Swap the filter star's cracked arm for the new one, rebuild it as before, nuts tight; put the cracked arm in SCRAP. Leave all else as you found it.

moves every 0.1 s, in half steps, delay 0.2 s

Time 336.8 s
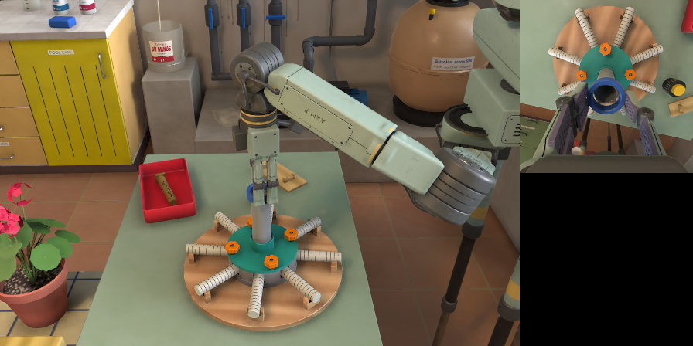C534 R498639445500600500475500597053e571612405

hold
R500502500
hold
hold
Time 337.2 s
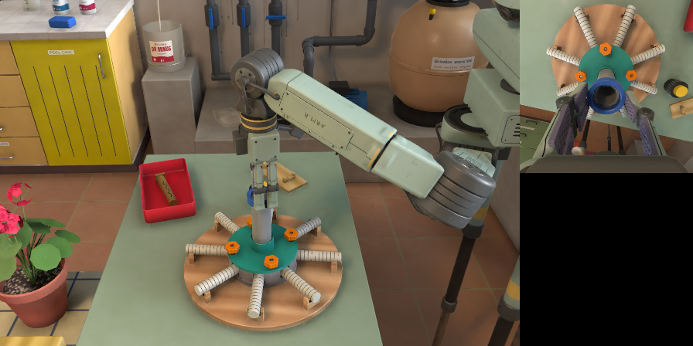C534 R498641445500600500475500597053e572613405

R500516500
R500536500
R500550500
R500556500
R500560500
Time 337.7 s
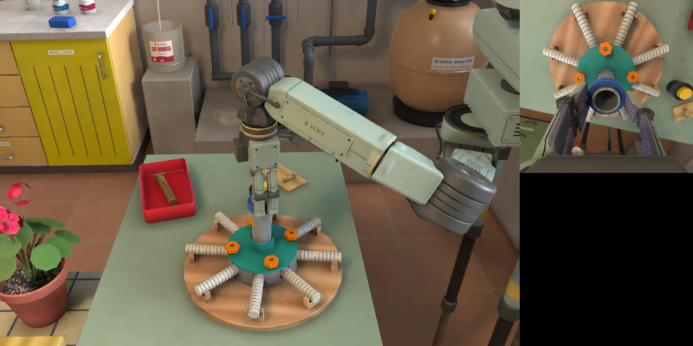C534 R498646445500600500475500597053e572615403

R500558500
R500550500
R500542500
R500530500
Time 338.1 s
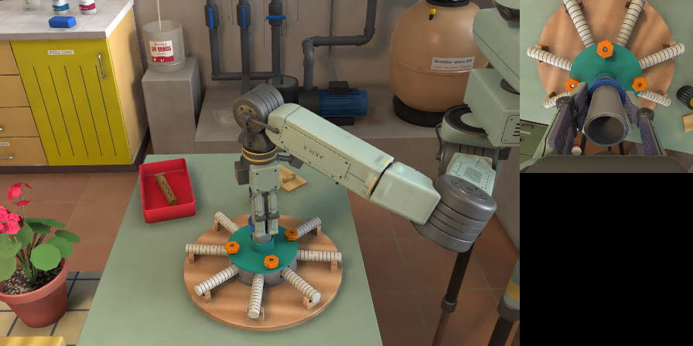C534 R498659445500600500475500597053e572622401

R500520500
hold
R500504500
hold
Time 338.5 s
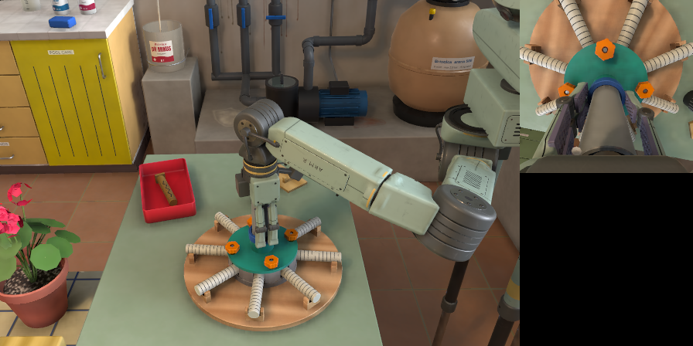C534 R498665445500600500475500597053e573625399

hold
R500500500
hold
hold
hold
R500500500500500500516
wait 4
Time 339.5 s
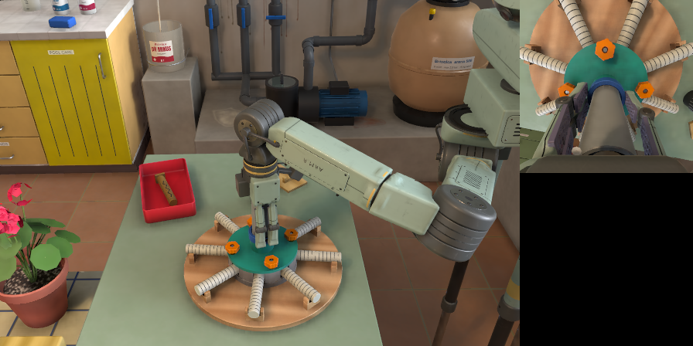C534 R498665445500600500475500597057e573625399

hold
R500494500
R500478500e506466508
R500458500e511446513
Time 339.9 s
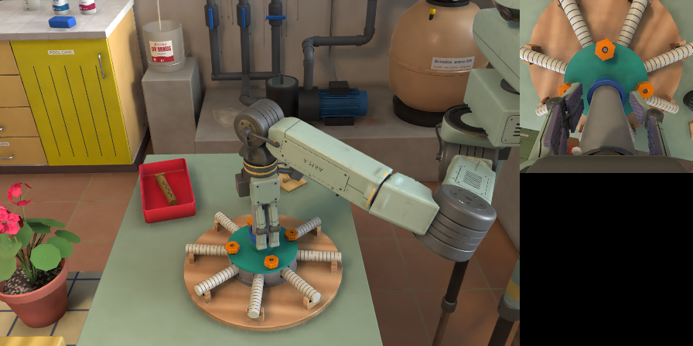C534 R498665445500600500475500597069e573625399

R500444500
R500438500
R500436500
R500434500
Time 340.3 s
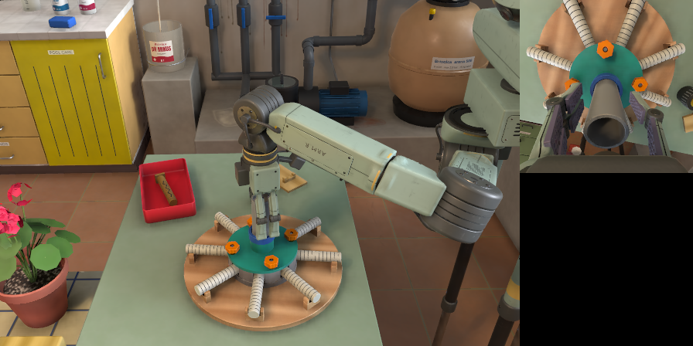C534 R498656445500600500475500597069e574617401

R500432500
R501442513500500500506
R500458544
R498482574
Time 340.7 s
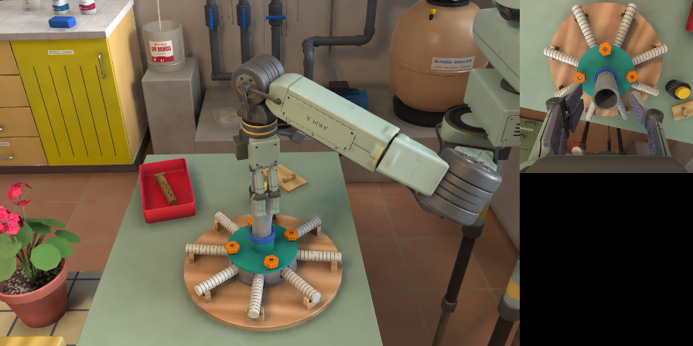C534 R498642445500600501475500597069e573611405

R496504596e466478534
R498526599
R499544595500500500500
R499560587
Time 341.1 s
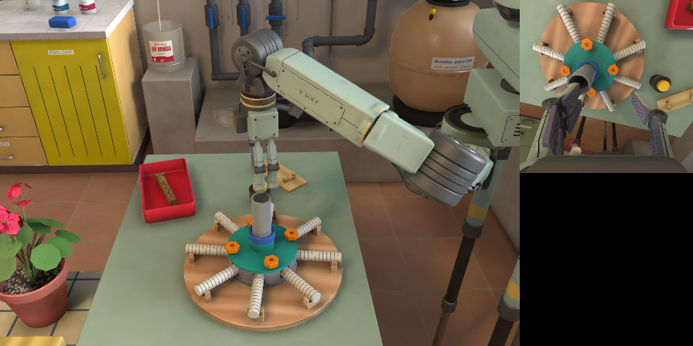C534 R498637459500600500475500597075e568606411

R499570585
R499570581e455528521
R499570579e444546522
R499570579e445544526
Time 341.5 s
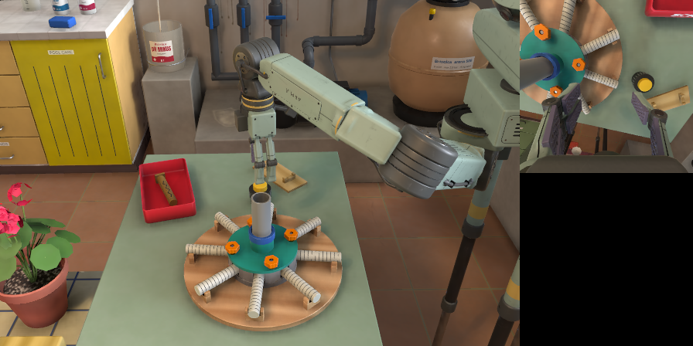C534 R497649479500600500475500597075e559608416

R499566579
R500556566
R499540548
R498526529
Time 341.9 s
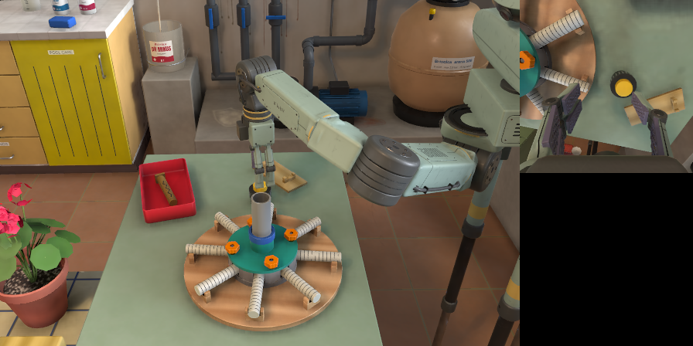C534 R497664496500600500475500597075e547615423

R499512512
hold
hold
hold
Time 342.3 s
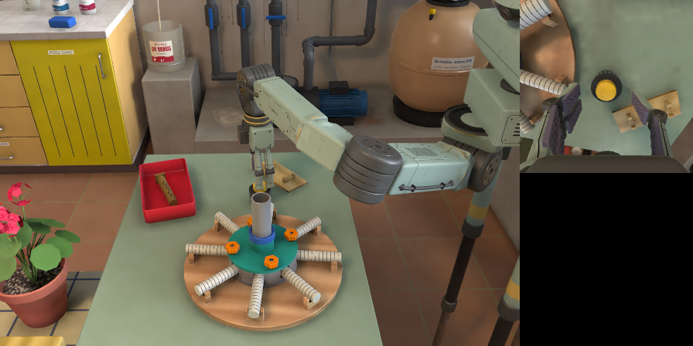C534 R497671504500600500475500597075e543618426

R500520500
R500540500
R500554500
R500556500
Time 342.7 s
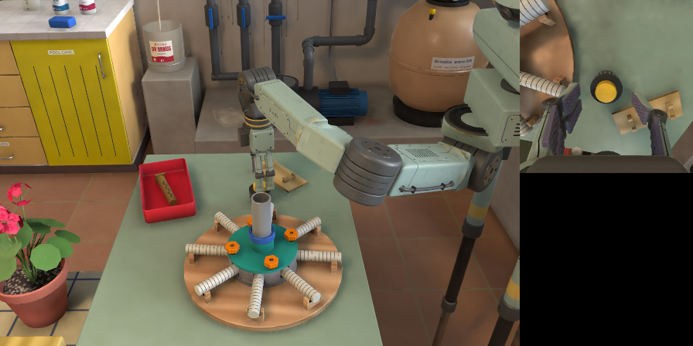C534 R497674504500600500475500597075e543618426

R501550498
R500538500
R500522500
hold
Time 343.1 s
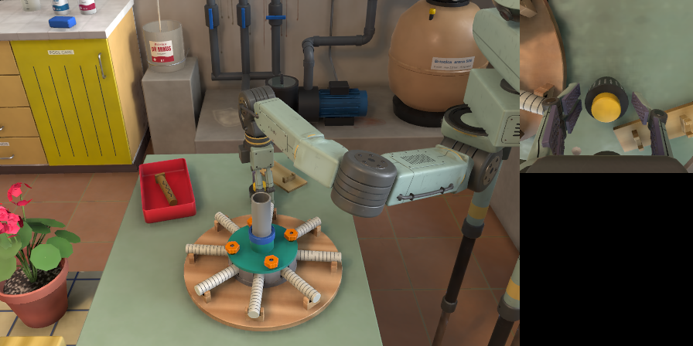C534 R497685503500600500475500597075e542624425

hold
R500500500500500500472
R500500500
hold
hold
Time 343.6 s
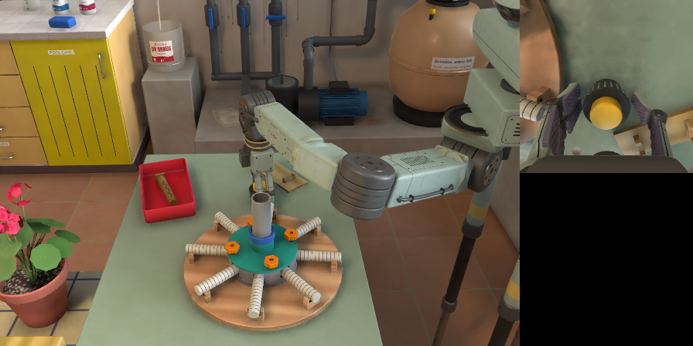C534 R497687504500600500475500597074e542625425

hold
hold
hold
hold
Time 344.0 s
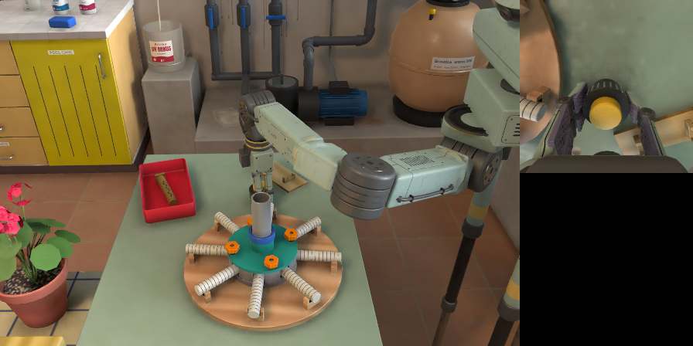C534 R497687504500600500475500597054e542625425

R500500500500500500490
hold
hold
hold
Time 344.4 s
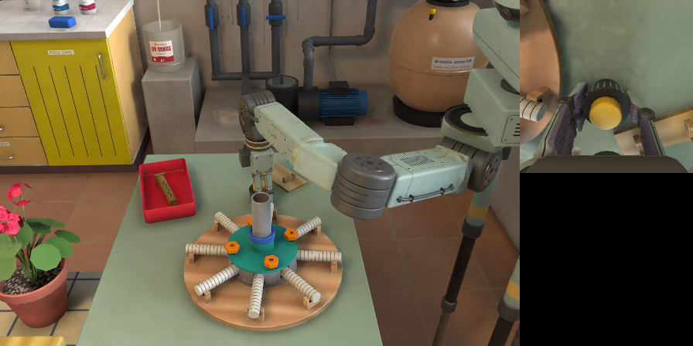C534 R497687504500600500475500597054e542625425

hold
R500480500
R501458498
R500438494
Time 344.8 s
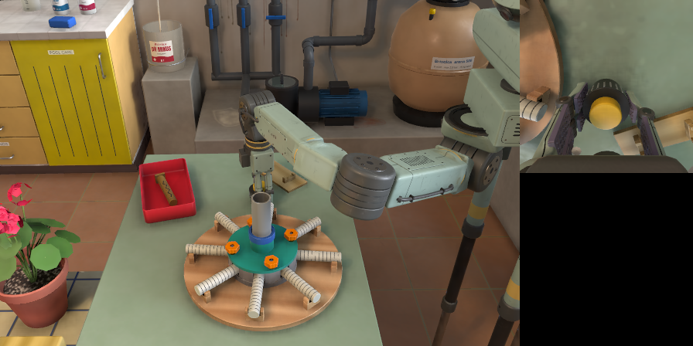C534 R497687504500600500475500597053e542625425

R500426484
R500422461
R501424438
R500424423
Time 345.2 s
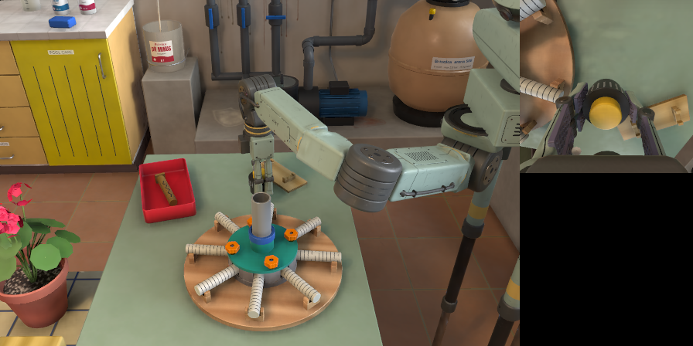C534 R497674502500600500475500597053e544620424

R501428421
R501432421
R501430421
R501428419
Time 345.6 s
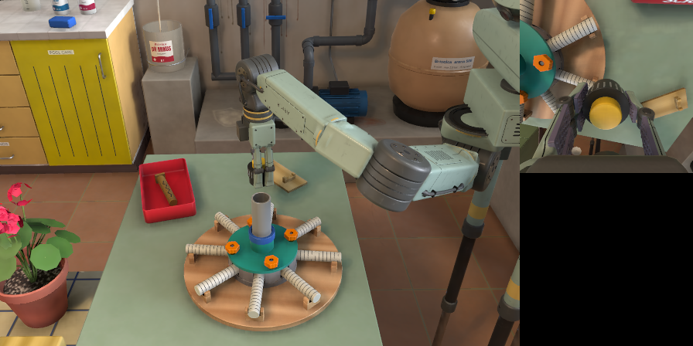C534 R497658486500600501475499597053e553615417

R500432419e538476483
R501442415e538480483
R500452411
R501466407
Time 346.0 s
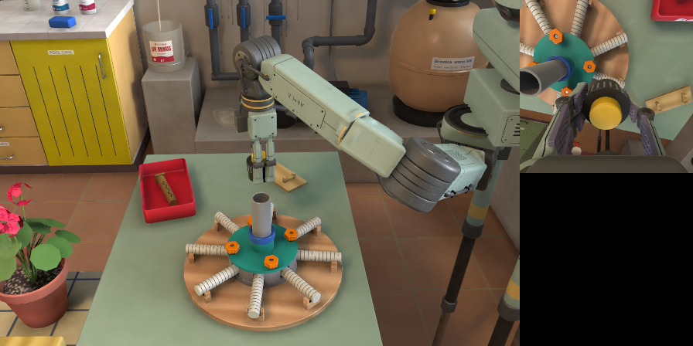C534 R497642469500600501475499597053e562610412

R500482411
R501502438
R501516467
R499516489
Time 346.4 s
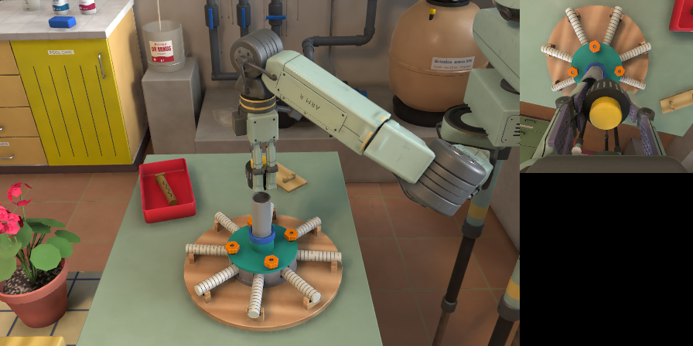C534 R497635449500600501475499597053e569610408

hold
R500500500
hold
hold
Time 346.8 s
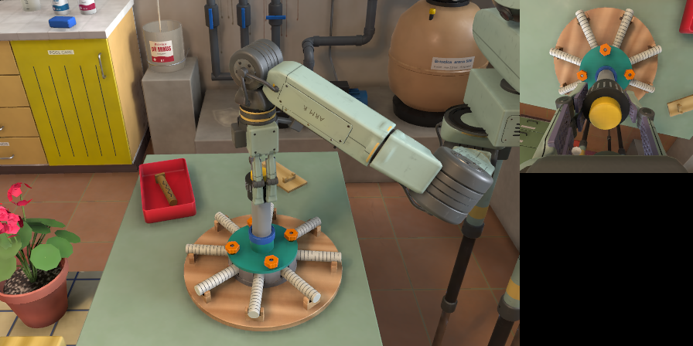C534 R497637445500600500475500597053e571612406

R502504501
R502510501
R500512500
R500512500
hold
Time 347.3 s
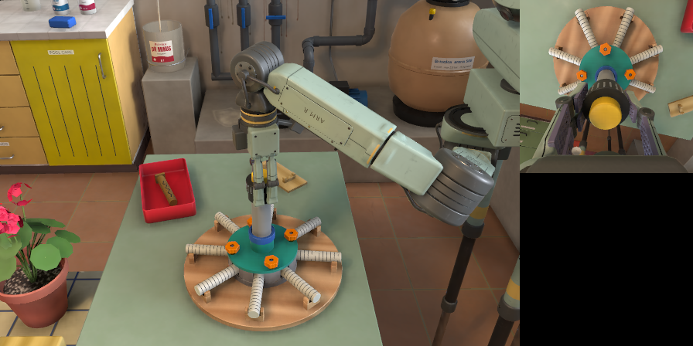C534 R498639445500600500475500597053e571612405

hold
hold
R500510500
R500518500
R500522500
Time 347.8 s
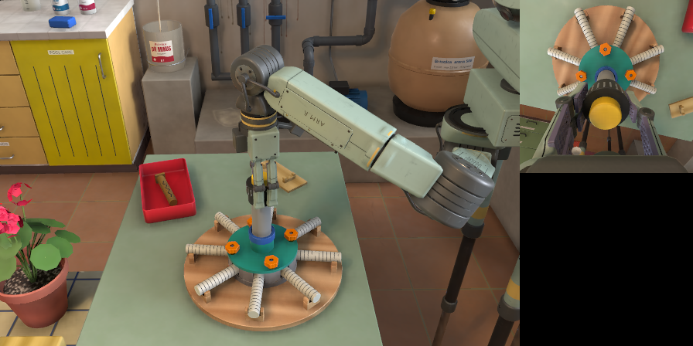C534 R498640445500600500475500597053e571613405

R500522500
R500520500
R500518500
R500514500
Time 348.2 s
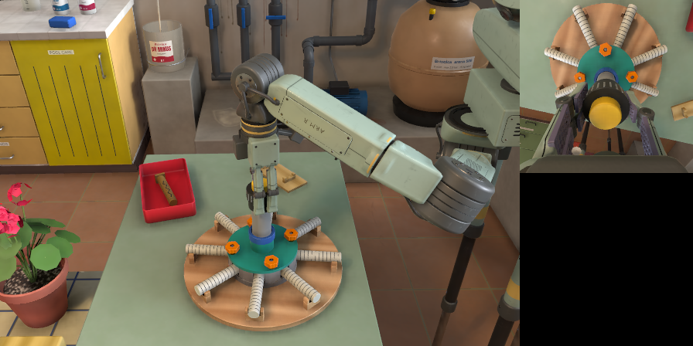C534 R498644445500600500475500597053e571615404

hold
hold
R500508500
R500504500501500498517
R500502500
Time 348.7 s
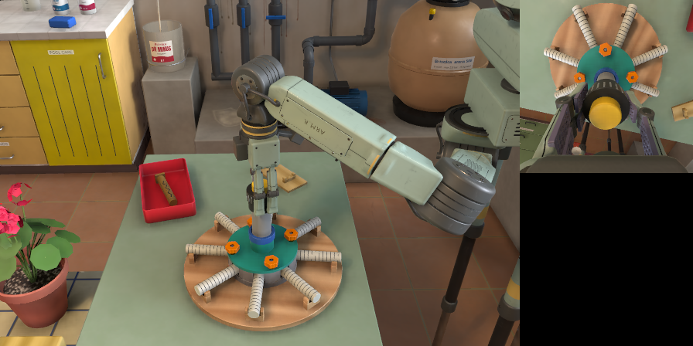C534 R498644445500600500475500597053e571615404

hold
hold
hold
hold
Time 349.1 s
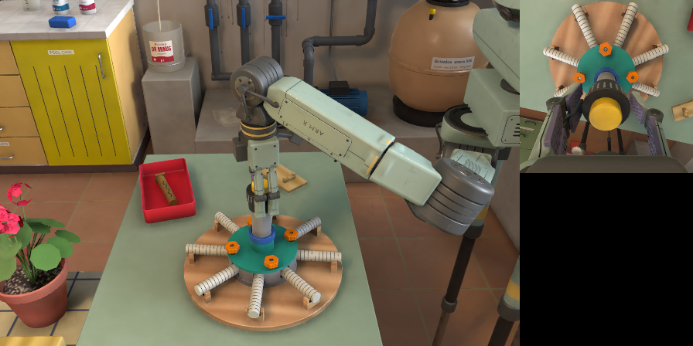C534 R498645445500600500475500597071e571616404

R499496502
R500482500
R500466500
R500452500
R500444500499500502530
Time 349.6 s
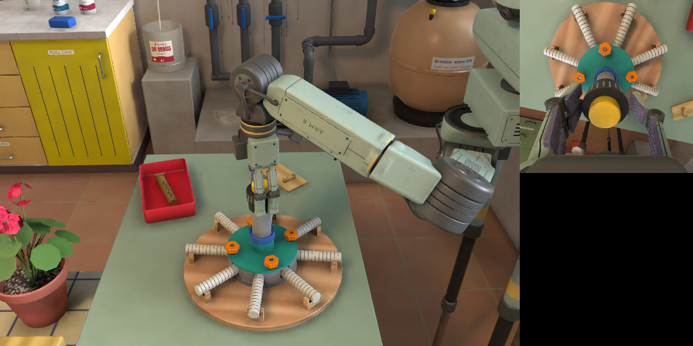C534 R498643445500600500475500597070e571615404

R508442502e503464518
R519448505
R548464513
R577482521
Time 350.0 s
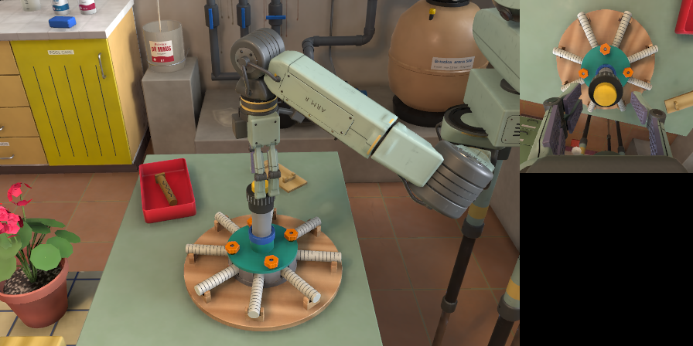C534 R498631445500600500475500597075e571609407

R587494524
R579500522501500498500
R559502518e525510484
R539502511e511510489
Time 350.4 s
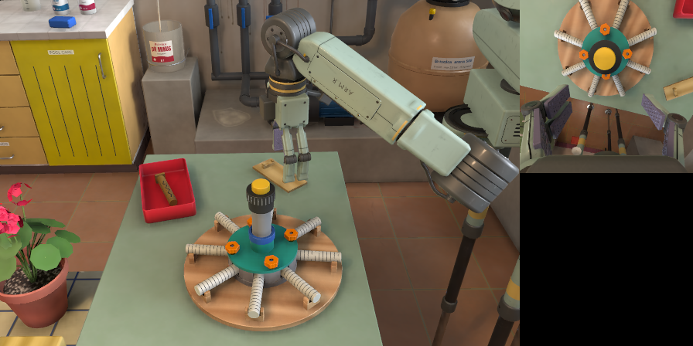C534 R512626449499600500475500597100e580606404

R519502505
hold
hold
hold
